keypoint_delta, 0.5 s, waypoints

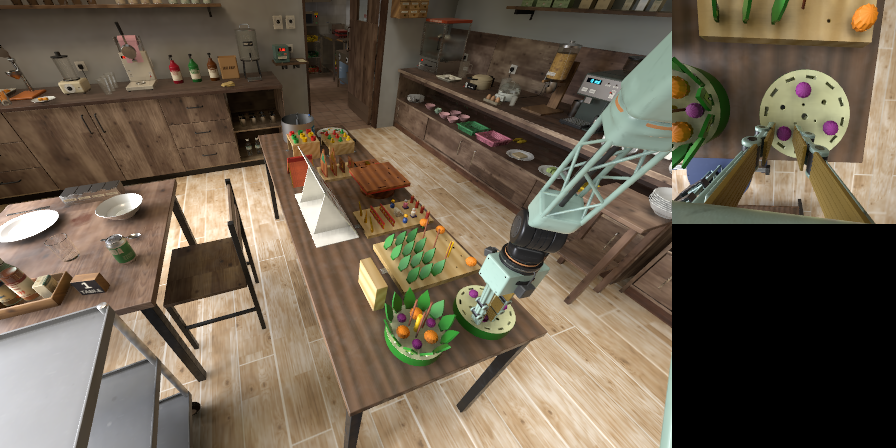R 452 745 460, 0 100 0, 97 0 23, 36. Base. Camera 788, 0 64 77, 100 0 0

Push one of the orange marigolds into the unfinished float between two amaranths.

R501480500483500496513500504 B500500500
